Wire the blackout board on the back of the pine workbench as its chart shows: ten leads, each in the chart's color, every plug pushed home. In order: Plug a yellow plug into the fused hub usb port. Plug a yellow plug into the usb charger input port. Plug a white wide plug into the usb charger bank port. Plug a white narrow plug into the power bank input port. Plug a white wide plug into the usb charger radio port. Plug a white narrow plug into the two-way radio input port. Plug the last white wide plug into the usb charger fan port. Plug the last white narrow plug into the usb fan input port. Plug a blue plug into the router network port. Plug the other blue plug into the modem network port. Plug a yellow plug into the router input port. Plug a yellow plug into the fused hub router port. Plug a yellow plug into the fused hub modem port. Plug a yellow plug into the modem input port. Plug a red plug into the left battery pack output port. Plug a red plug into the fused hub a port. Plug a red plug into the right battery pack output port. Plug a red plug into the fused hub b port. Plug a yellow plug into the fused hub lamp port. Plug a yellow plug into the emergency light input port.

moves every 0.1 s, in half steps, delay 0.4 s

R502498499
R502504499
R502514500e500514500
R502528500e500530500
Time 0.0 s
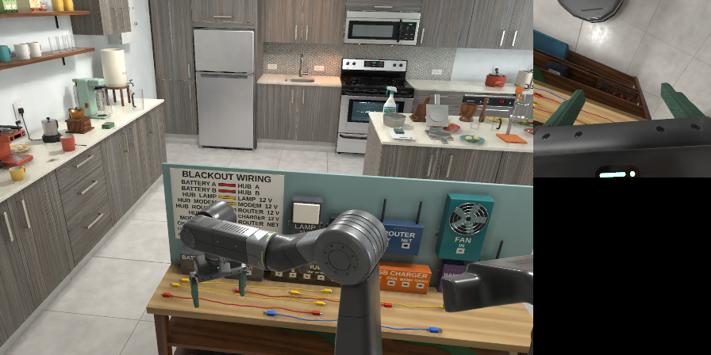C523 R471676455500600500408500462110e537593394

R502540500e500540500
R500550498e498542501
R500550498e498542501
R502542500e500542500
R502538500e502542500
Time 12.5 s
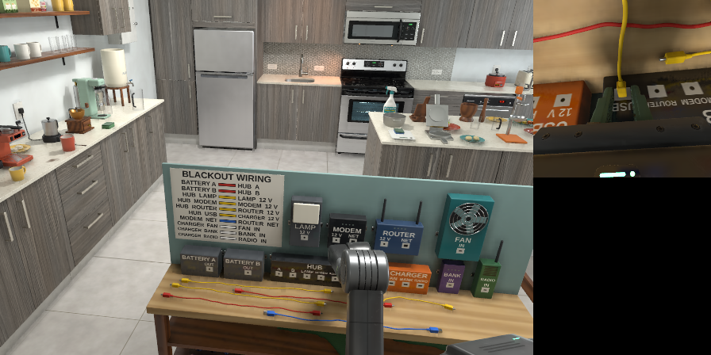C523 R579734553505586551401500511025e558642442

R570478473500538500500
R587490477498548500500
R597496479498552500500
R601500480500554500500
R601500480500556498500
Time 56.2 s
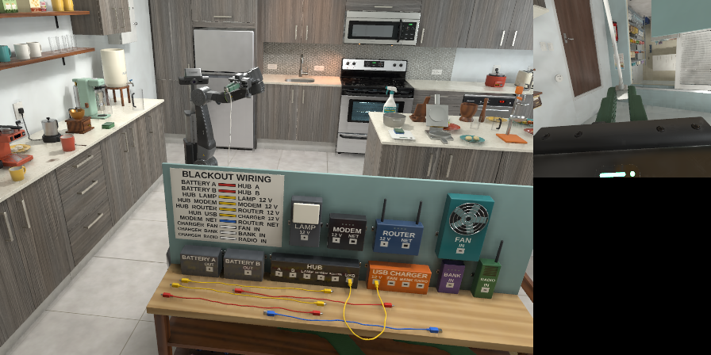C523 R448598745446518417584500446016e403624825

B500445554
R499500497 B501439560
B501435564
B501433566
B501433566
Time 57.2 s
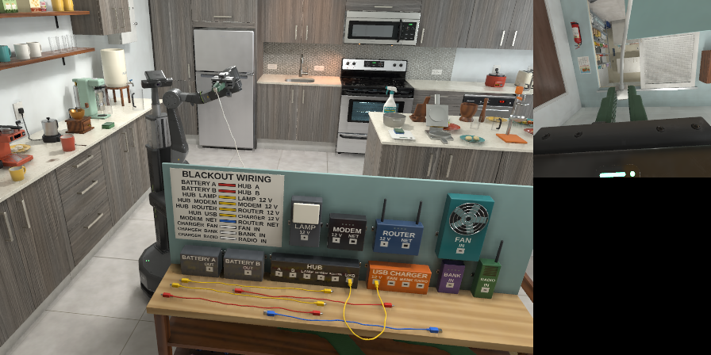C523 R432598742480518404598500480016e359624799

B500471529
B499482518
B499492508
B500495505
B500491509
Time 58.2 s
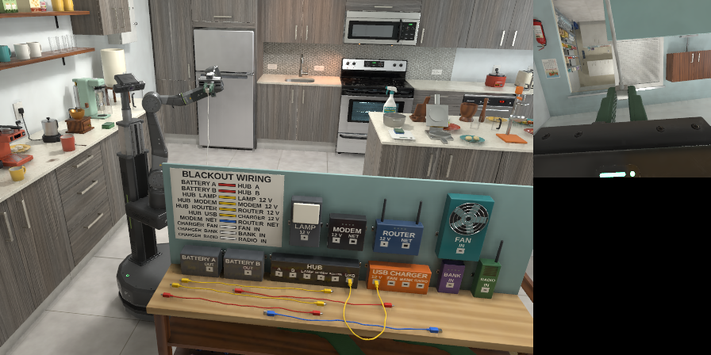C523 R425598738501518402600500501016e343624780

B501450548
B501444554
B502440558
B502436562
B502432565
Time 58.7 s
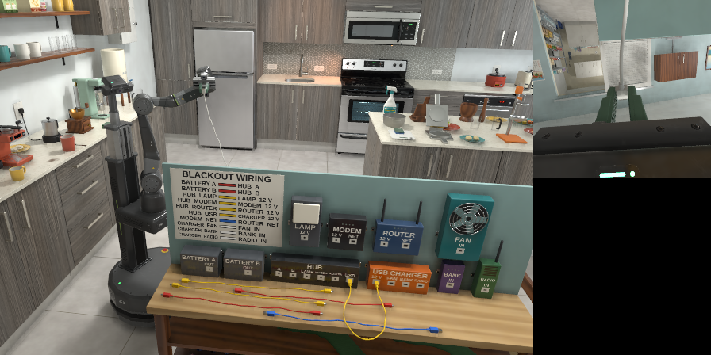C523 R420598734513518402599500513016e334624766

B502430568
B503428569
B503427570
B503427571
B503428570
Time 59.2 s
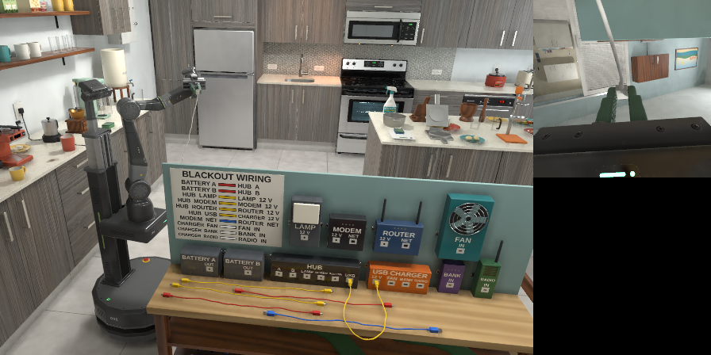C523 R413598726536518409593500537016e321624732

B503429569
B502430567
B502433565
B502437561
B502441557
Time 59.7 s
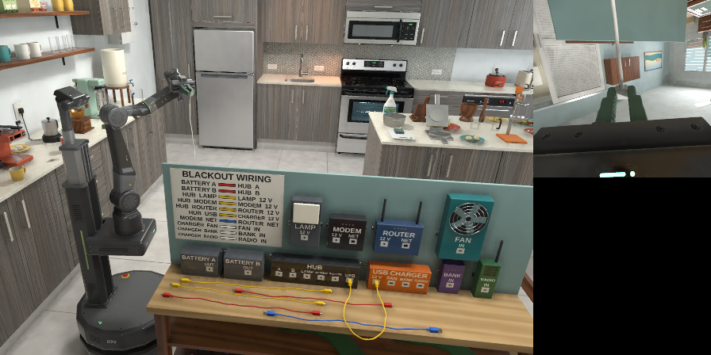C523 R409598715559518421580500560016e318624697

B501446552
B501451547
B501457542
B500463536
B500470529
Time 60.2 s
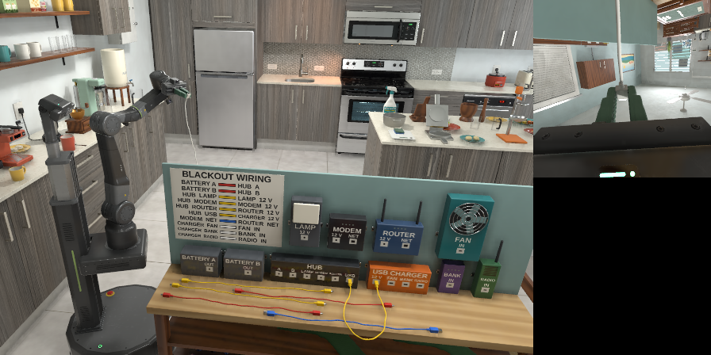C523 R408598705575518437564500577016e323624668

B500477522
B500484515
B499492508
B498497504
B494497506
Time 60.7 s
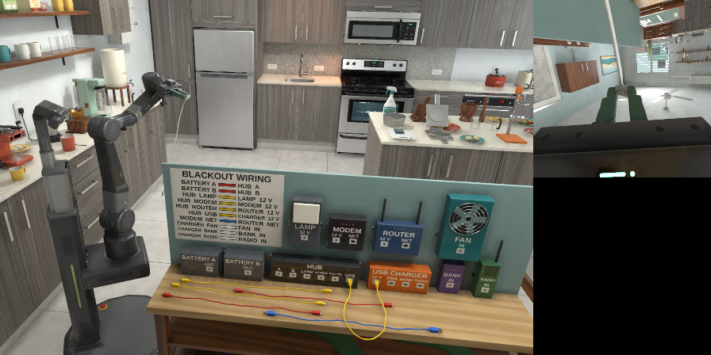C523 R408598698583518448553500585016e328624652

B489493513
B482489520
B475485527
B469482533
B465478539
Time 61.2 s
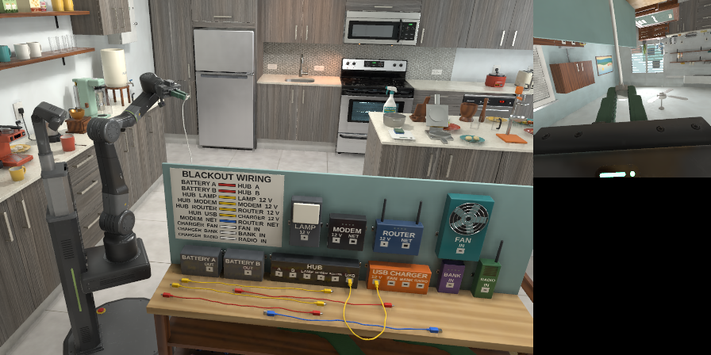C523 R407598698585518450550500586016e327624648

B460475545
B456472551
B451469555
B448467559
B445465563
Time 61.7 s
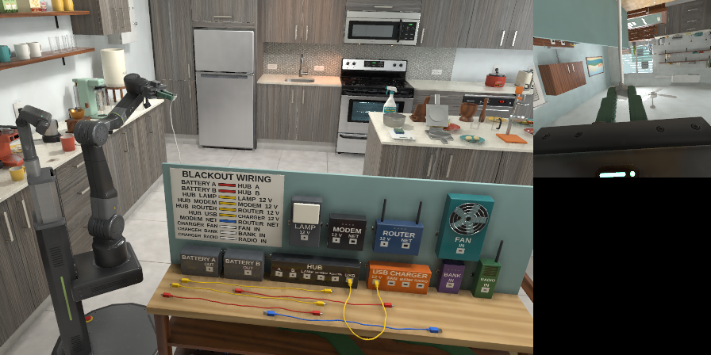C523 R392598694590518459541500591016e319624637

B442463566
B440461568
B439460569
B439460570
B439460570
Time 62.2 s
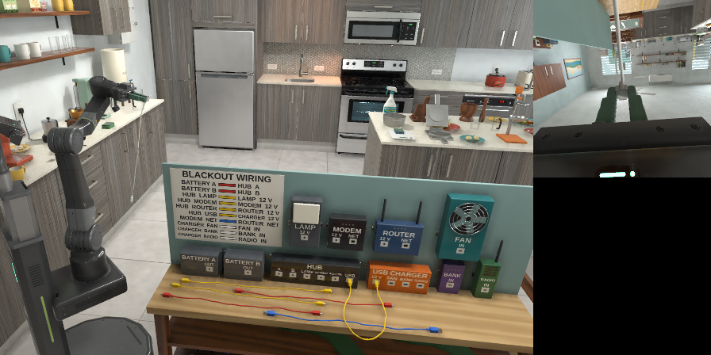C523 R361598680597518481519500598016e302624604

B440460569
B441461568
B442463566
B444465563
B448467559
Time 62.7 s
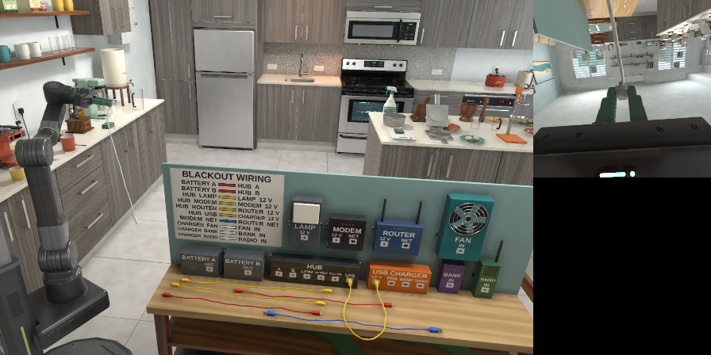C523 R332598655598518507493500600016e295624568

B452469555
B455471551
B459474546
B464478540
B470482533
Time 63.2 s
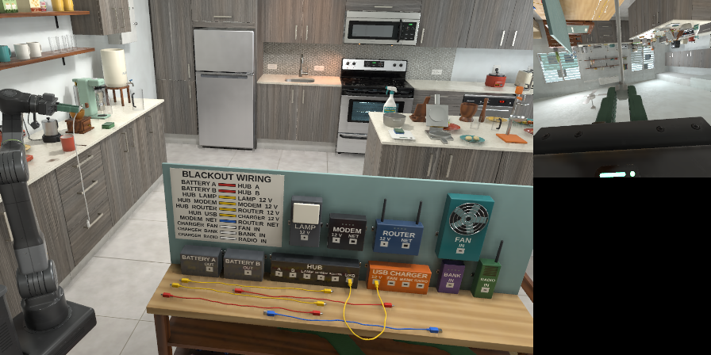C523 R312598628594518530470500595016e296624535

B476486527
B482489521
B488493514
B494497506
hold
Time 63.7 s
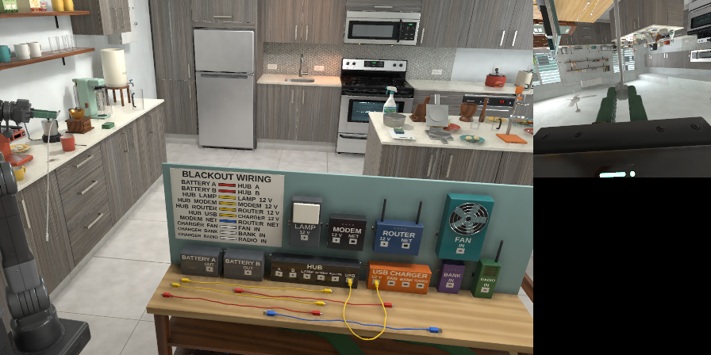C523 R303598608588518544456500590016e301624515

hold
hold
hold
hold
B499499500
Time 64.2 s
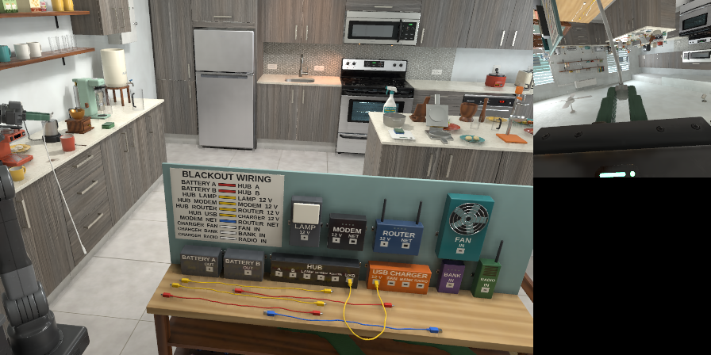C523 R301598604587518547453500588016e302624512

B494494500
B486486500
B477478499
B469471499
B463464499
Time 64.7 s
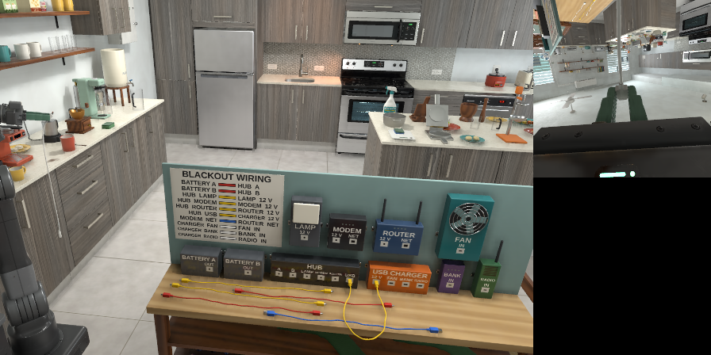C523 R302598604587518547453500588016e303624511

B459459499
B455456498
B453455498
B452454499
B453455499
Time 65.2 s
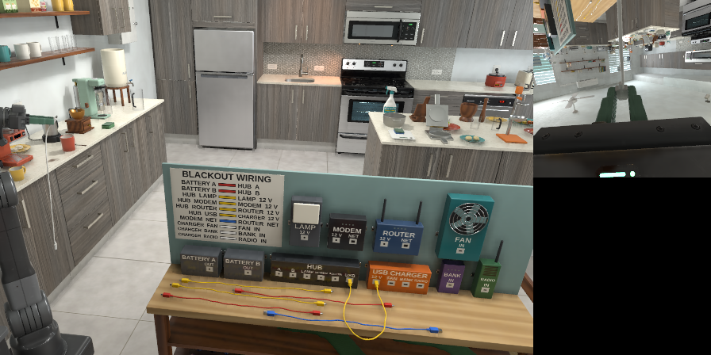C523 R313598589587518546453500588016e313624497

B456457499
B460461499
B466467499
B472474499
B480481499
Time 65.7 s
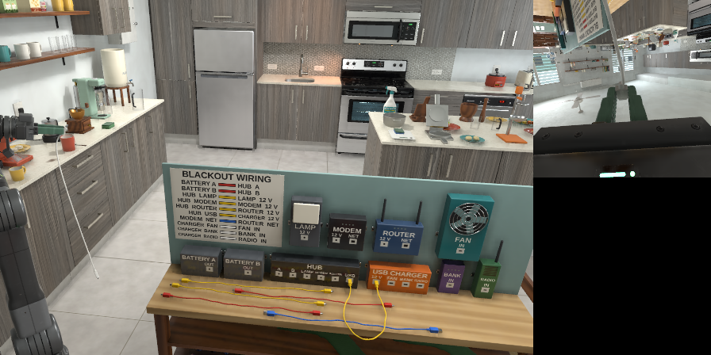C523 R337598559587518546453500588016e339624465

B489489500
B496495500
B500494500
B501488500
B500480500
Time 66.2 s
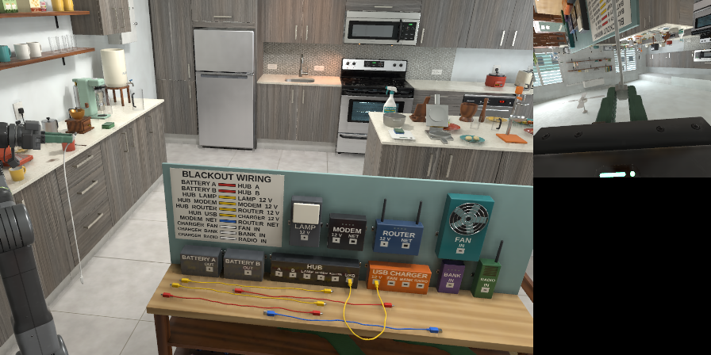C523 R351598542587518546454500589016e350624450

B500473500
B500466500
B500460500
B499454500
B499448500
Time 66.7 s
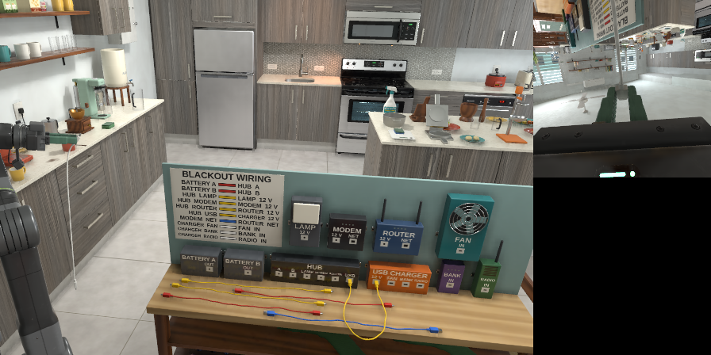C523 R356598542587518545454500589016e358624449

B500443500
B500439500
B500436500
B500432500
B500429500
